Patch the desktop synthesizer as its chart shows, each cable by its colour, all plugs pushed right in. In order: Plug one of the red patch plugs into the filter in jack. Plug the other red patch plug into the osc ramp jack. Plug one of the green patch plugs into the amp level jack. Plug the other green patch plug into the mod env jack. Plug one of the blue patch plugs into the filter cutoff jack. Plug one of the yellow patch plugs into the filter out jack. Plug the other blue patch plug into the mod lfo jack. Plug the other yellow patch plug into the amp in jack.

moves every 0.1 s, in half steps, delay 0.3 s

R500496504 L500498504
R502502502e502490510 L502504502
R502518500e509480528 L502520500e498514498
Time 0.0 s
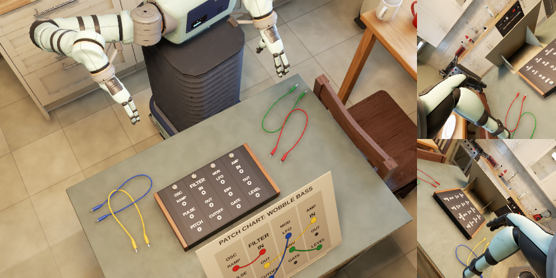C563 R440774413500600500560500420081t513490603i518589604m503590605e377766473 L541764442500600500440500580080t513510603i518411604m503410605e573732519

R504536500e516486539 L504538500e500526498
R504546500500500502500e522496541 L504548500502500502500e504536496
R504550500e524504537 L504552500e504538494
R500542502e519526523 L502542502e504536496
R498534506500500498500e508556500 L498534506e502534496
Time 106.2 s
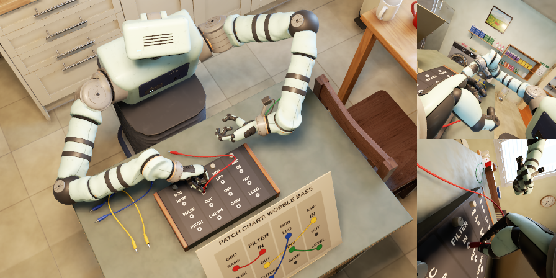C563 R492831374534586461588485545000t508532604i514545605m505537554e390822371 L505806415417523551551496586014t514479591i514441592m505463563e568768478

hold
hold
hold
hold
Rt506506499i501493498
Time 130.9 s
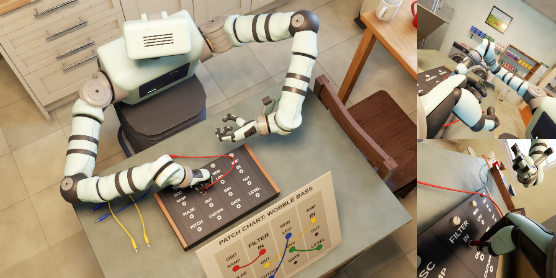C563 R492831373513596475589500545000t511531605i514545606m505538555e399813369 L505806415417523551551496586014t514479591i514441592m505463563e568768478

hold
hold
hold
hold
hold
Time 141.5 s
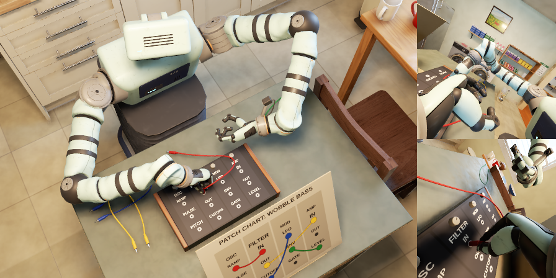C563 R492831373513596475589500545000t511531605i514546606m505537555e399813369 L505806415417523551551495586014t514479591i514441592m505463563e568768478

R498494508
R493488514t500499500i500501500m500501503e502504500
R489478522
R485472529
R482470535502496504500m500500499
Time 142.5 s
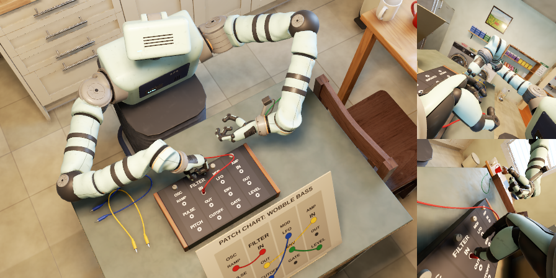C563 R487824382509597476587504549012t512522605i513557605m505537563e398808369 L505806415417523551551496586014t514479591i514441592m505463563e568768478

R478514541507476526500m500500499
R480516539507476526500
R480518539507476526500
R480520537507476526500
R482524537507476526500
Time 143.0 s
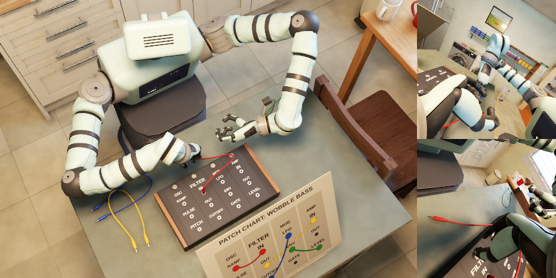C563 R481827393490598482571520568012t512522605i513557605m505537563e403802369 L505806415417523551551495586014t514479591i514441592m505463563e568768478

R482526535507478526500
R483530533507478526500
R485534529507478524500
R489532522505484518500
R493524514501490512500
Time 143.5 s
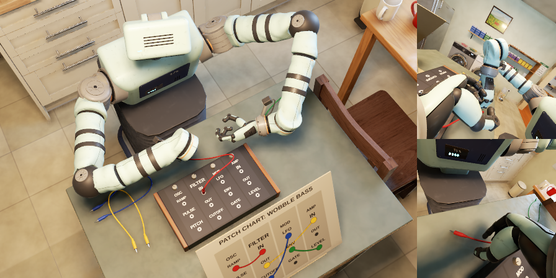C563 R475834403469594483547531583012t512522605i513557605m505537562e411800369 L505806415417523551551495586014t514479591i514441592m505463563e568768478

R496512508500494506500
hold
hold
hold
R498498500
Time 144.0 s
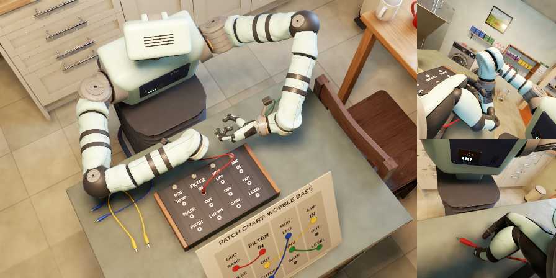C563 R473841407459589481533533588012t512522605i513557605m505537562e418802370 L505806415417523551551495586014t514479591i514441592m505463563e568768478

hold
R496498500
R496498500
R498498500
hold
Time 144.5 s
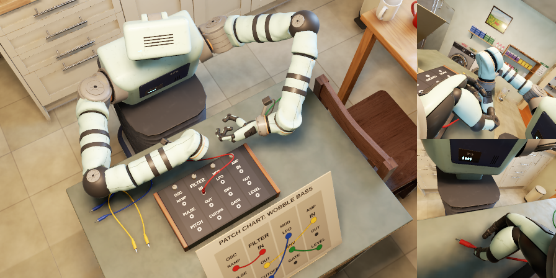C563 R473841407460590481533533588012t512522605i513557605m505537562e418802370 L505806415417523551551496586014t514479591i514441592m505463563e568768478

hold
hold
hold
hold
hold
hold
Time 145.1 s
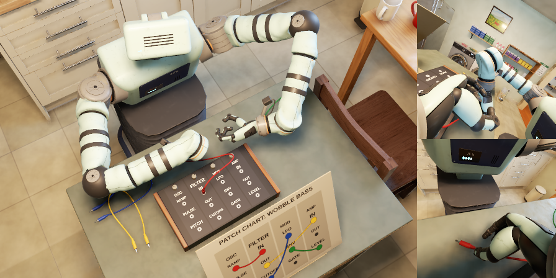C563 R473841407460590481533533588012t512522605i513557605m505537562e417802370 L505806415417523551551496586014t514479591i514441592m505463563e568768478

hold
hold
hold
hold
hold
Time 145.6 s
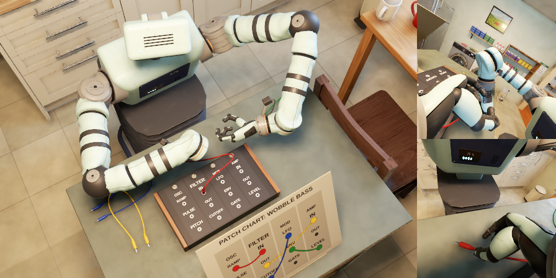C563 R473841407460590481533533588012t512522605i513557605m505537562e417802370 L505806415417523551551496586014t514479591i514441592m505463563e568768478

hold
hold
hold
hold
hold
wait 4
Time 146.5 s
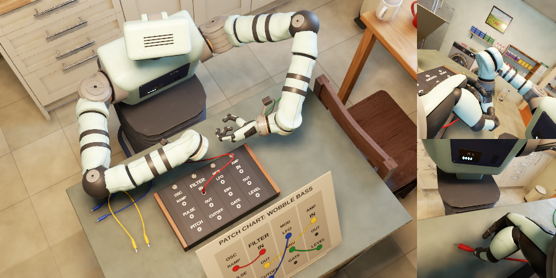C563 R473841407460590481533533588012t512522605i513557605m505537562e417802370 L505806415417523551551495586014t514479591i514441592m505463563e568768478

R490508498508494500500
R482518495514488501500
R480524491514486499500
R480524491512486499500
R484518495508492500500
R490510500
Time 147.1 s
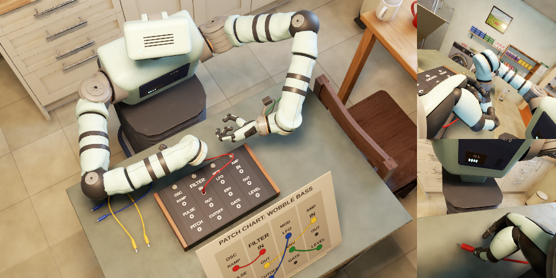C563 R471844406461591485528527592012t512522605i513557605m505537562e416805369 L505806415417523551551496586014t514479591i514441592m505463563e568768478

R494504500
hold
hold
R498498502
hold
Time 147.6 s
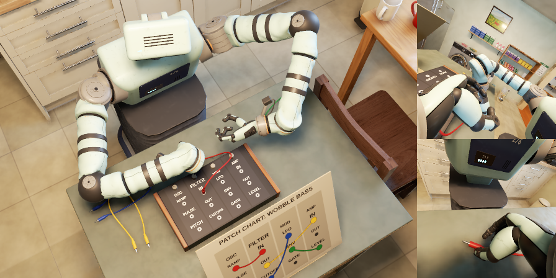C563 R468848405461591488523522595012t512522605i513557605m505537562e412810369 L505806415417523551551496586014t514479591i514441592m505463563e568768478

R498500500
R498502498
R498506494
R498508492i499500500
R498510492
R498510492
R496510492
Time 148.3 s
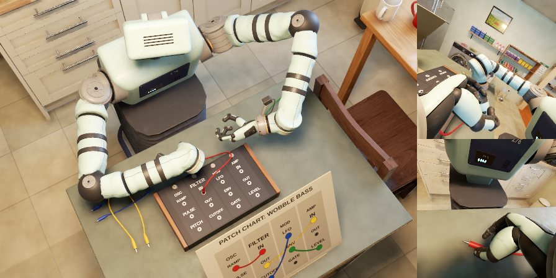C563 R468848404461592488523522595012t512522605i513556605m505537562e412810369 L505806416417523551551496586014t514479591i514441592m505463563e568768478

Ri498502501
R496510494
Ri498503501
Rt500503500i498501501
R496516490t500505500i499497501
R495520486t500505500
Rt500505500i500497501
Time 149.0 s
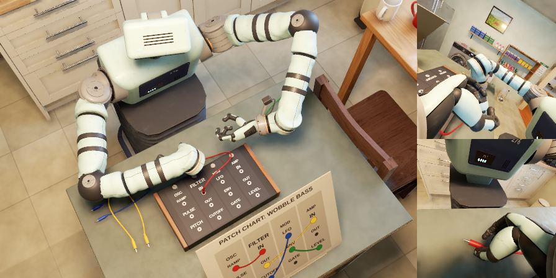C563 R468848404462592489523521595012t512522605i513555605m505537562e412810369 L505806416417523551551496586014t514479591i514441592m505463563e568768478

Rt500505500i500498501
Rt500503500i499503502
Rt500504498i499502500
Rt501507497i500499499m500500497
hold
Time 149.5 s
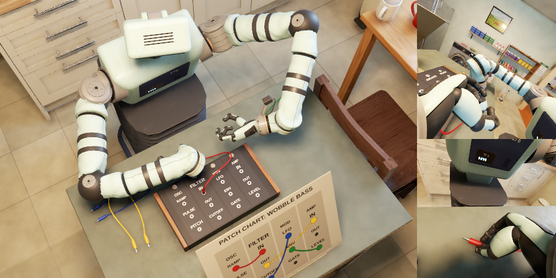C563 R468849403462592489523522595002t513527605i514545604m505537562e412811369 L505806416417523551551496586014t514479591i514441592m505463563e568768478

Rt501508498i500498500
Rm500500497
hold
Rm500500497
hold
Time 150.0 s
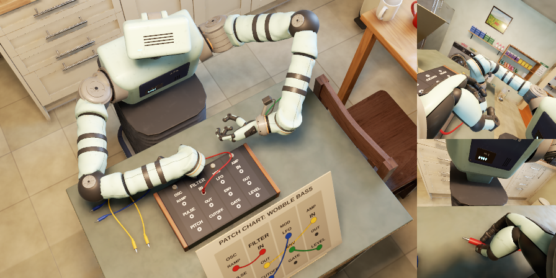C563 R468849403461592488523522595000t513528604i514545603m505537560e412811369 L505806416417523551551496586014t514479591i514441592m505463563e568768478

R494508496t501509498i500498500m500500498
R496506498m500500498
R498500500m500500498
R498494500
R498488502t500507498i500498500m500500498
R498482504
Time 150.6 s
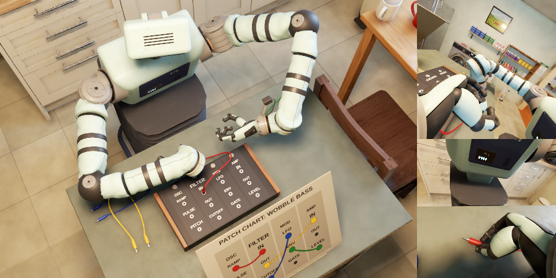C563 R468849403461591488523522595000t513528605i514544603m505537555e412811369 L505806416417523551551496586014t514479591i514441592m505463563e568768478

R500480504t501504499i501495499m500500501
R500484502t501502500i501497499
R498492502m500500503
Rt500504499i500496499
hold
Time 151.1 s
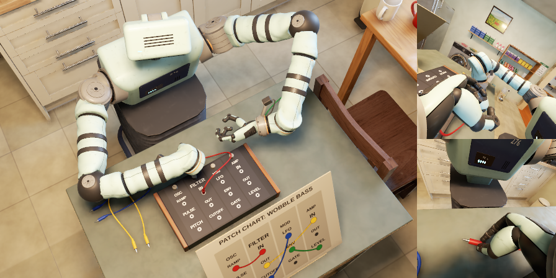C563 R468846403461591488523523595000t512530604i514547605m505537553e412808369 L505806415417523551551496586014t514479591i514441592m505463563e568768478

hold
hold
hold
hold
R500498502
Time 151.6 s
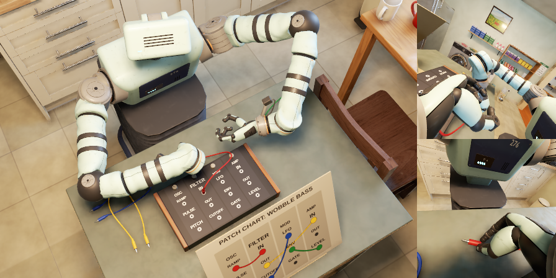C563 R468845403461591488523523595000t512530604i514546605m505537556e412808369 L505806415417523551551495586014t514479591i514441592m505463563e568768478

hold
Rt501503499i500499499m500500501
Rt501503499i500499499
Rt500502501i500499501m500499506
Ri500500502
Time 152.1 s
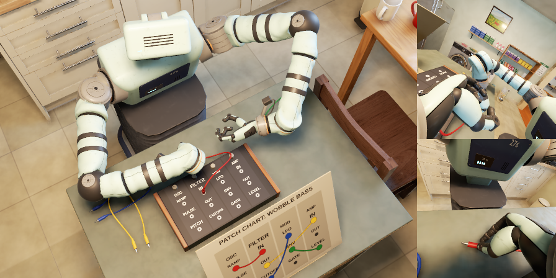C563 R469845403461591488523523595000t512532604i514544604m505537556e413808369 L505806415417523551551496586014t514479591i514441592m505463563e568768478

Rt500503501i500498501
Rt500502499
Rt501508497i501492497m500500499
Rt501509497i502490497m500500497
Rt501508498i502492497
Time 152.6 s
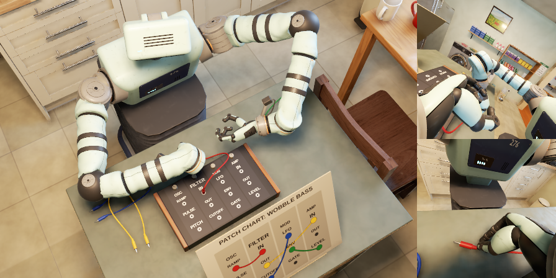C563 R469845403461591488523523595000t512534605i514544606m505536562e413808369 L505806415417523551551495586014t514479591i514441592m505463563e568768478

Rt501509497i502491497m500500497
Rm500500497
Rt501505498i500495498
Rt501502499i500497499
Rt500496500i499505501m500500502
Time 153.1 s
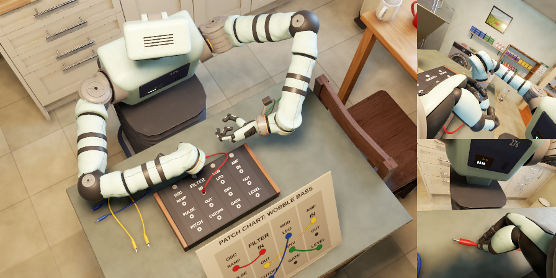C563 R469845403461591488523523595000t512535605i515543605m505536559e413808369 L505806415417523551551495586014t514479591i514441592m505463563e568768478

Rt500490500i498513501m500500504
Rt500489499i498516500m500500505
Ri498512499
Rt500495500
hold
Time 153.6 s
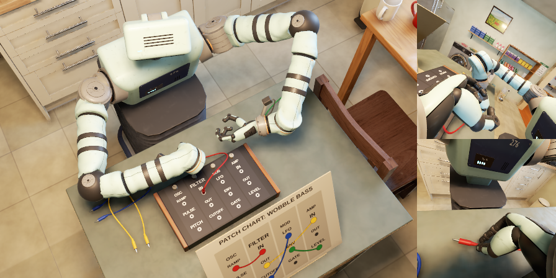C563 R469845403461591488523523595001t512528605i514548606m505536560e413808369 L505806415417523551551495586014t514479591i514441592m505463563e568768478

hold
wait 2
R498492502
R498484502t500501500
R498472500500500498500
R496462498498502494500
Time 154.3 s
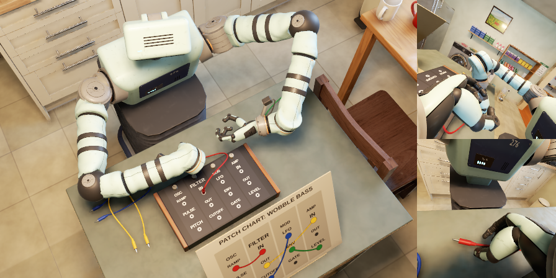C563 R469845403461591488523523595013t512521605i513557605m505536562e413808369 L505806415417523551551495586014t514479591i514441592m505463563e568768478

R490456494496506490500
R483456487497508482500
R477458483497510476500
R475460479495512472500
R475462479493514470500
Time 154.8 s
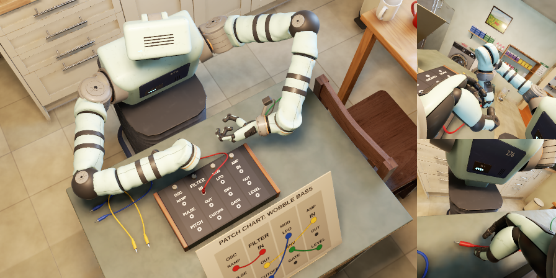C563 R468837402467593487528523593012t512522605i513557605m505536562e410803369 L505806415417523551551496586014t514479591i514441592m505463563e568768478

R475462479493514470500
R475462479495514470500
R475462479495514470500
R475462477493514468500
R475464479495514468500
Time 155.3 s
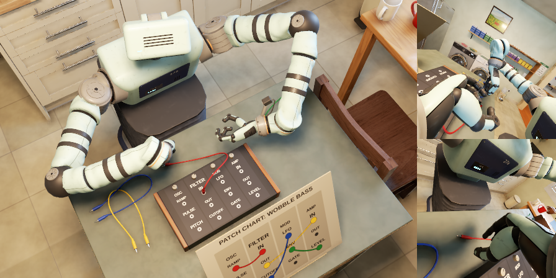C563 R462826396493599485545517588012t512522605i513557605m505536562e391801370 L505806415417523551551495586014t514479591i514441592m505463563e568768478

R475464479495514470500
R475464479493512472500
R481470483495510476500
R486478489497508482500
R492486496498504490500
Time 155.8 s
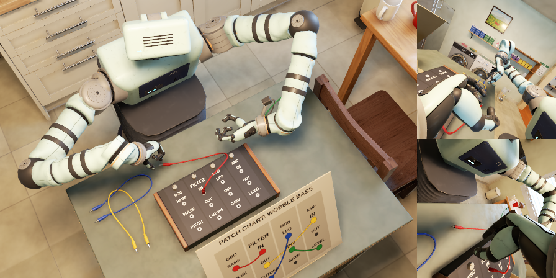C563 R456817389520596478560506580012t512522605i513557605m505536562e371801377 L505806415417523551551495586014t514479591i514441592m505463563e568768478

R498492500498502496500
hold
R500498502
hold
R496504500500498502500
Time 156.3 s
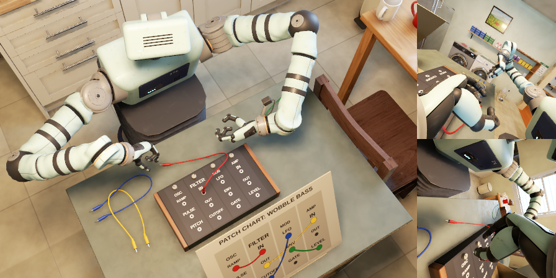C563 R454812386530592475564500577012t512522605i513557605m505536562e362801382 L505806415417523551551495586014t514479591i514441592m505463563e568768478

R488512497502498502500
R478528491502496502500
R469546487502492506500e471510519
R461556482502492508500
R459558480502492508500
R465550484502492506500
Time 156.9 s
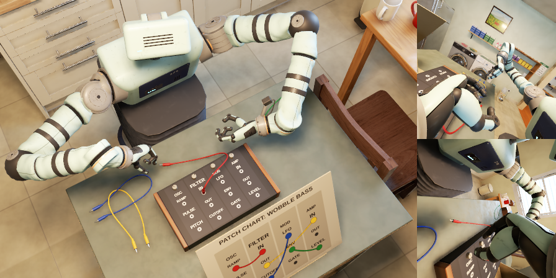C563 R451816385530592476562500578012t512522605i513557605m505536562e359802384 L505806415417523551551495586014t514479591i514441592m505463563e568768478

R474536491502494504500
R486518495500496504500
R494504500
hold
hold
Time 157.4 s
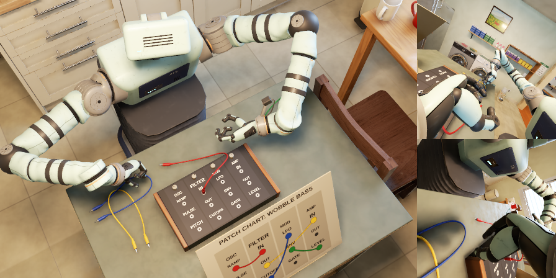C563 R442831380527594480556501583012t512522605i513557605m505536562e352804390 L505806415417523551551495586014t514479591i514441592m505463563e568768478

hold
hold
L498496500
L492496494498498500500
L481498485496494498500
L467498473494488496500
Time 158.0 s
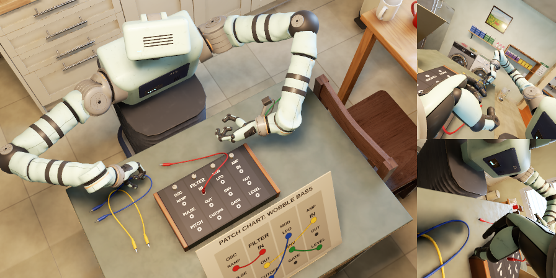C563 R441832380526595480556502583012t512522605i513557605m505536562e352804390 L505806415417523551551495586014t514479591i514441592m505463563e568768478

L454498460492484494500
L442500449488480491500
L434504443487476487500
L427510441487472483500
L423516441485470477500
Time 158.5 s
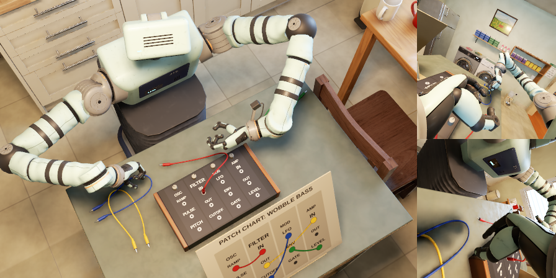C563 R441832380525595480556502583012t512522605i513557605m505536562e352804390 L496807407414528542543498590014t514479591i514441592m505463563e566767474

L420524444485470471500
L422534451485470467500
L428540463488470461500
L435546477490472456500
L442550491492474452500e448500454
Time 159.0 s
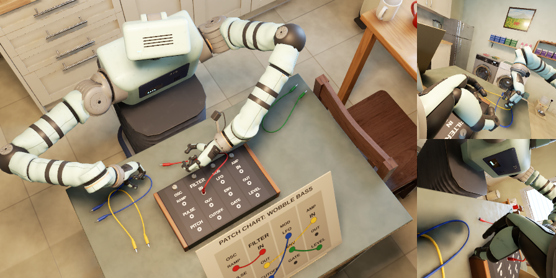C563 R441832380525595480556502583012t512522605i513557605m505536562e352804390 L475813389415550515520504598014t514479591i514441592m505463563e556763462

R500498504 L452552506496478448500e446502456
L465552520498482446500e442502459
L475548533502486448500e444504463
L482544541504488450500e445504468
L490538548506490452500e447504472
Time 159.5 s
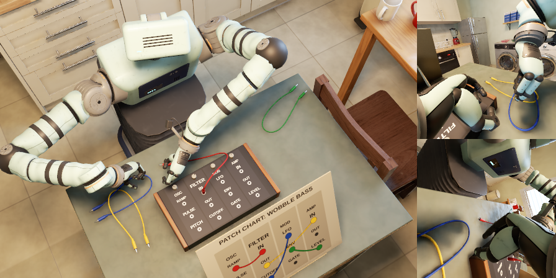C563 R441832380525595480556502583012t512522605i513557605m505536562e352804390 L460828384444582495500506600014t514479591i514441592m505463563e542763449

L496530548508492456500e453506476
L500524546508494462500e461506480
L504518542507496468500e469508485
L505510532507498476500e476506489
L503504522505498484500e484502493
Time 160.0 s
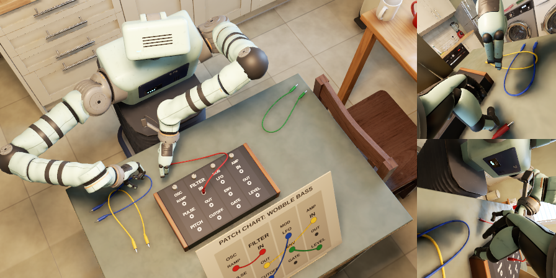C563 R441832380526595480556502583012t512522605i513557605m505536562e352804390 L458840395484599496493503600014t514479591i514441592m505463563e528763442

L501500512
hold
hold
L500496502
hold
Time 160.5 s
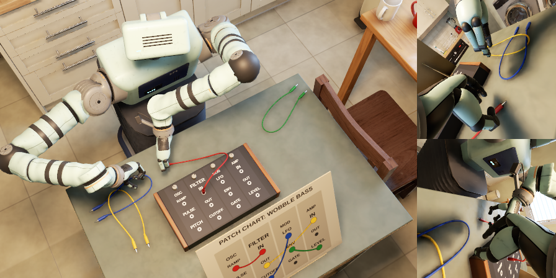C563 R441832380526595480556502583012t512522605i513557605m505536562e352804390 L459843401500600500491500600014t514479591i514441592m505463563e522764440

L500502502t501498499i500502499
L500510504t501495498i501505498m500500498
L502520504t500498499i500502499m500500499
L502532502t500496499i500504499m500500498
L502534502t500502501i499498501m500500501
L502526502
L502518504
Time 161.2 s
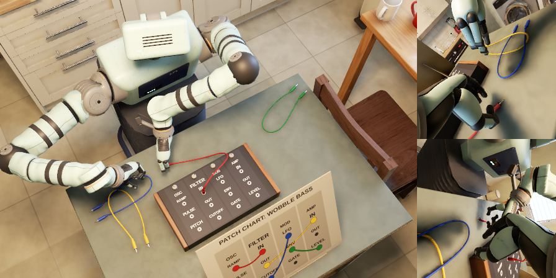C563 R441832380526595480556502583012t512522605i513557605m505536562e352804390 L459845402500600500491500600009t514476589i515445590m505463561e522765438

L502512504
hold
L500500502i500500501
hold
hold
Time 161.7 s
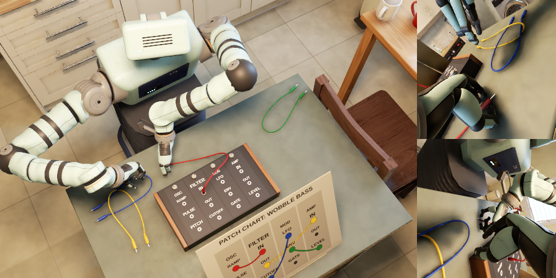C563 R441832380526595480556502583012t512522605i513557605m505536562e352804390 L460853401500600500491500600012t514478590i514443591m505463562e520769436

Lt500495500i500504501
hold
Li500504501
Li500504500
Li500504500
Lt500499501i500504501
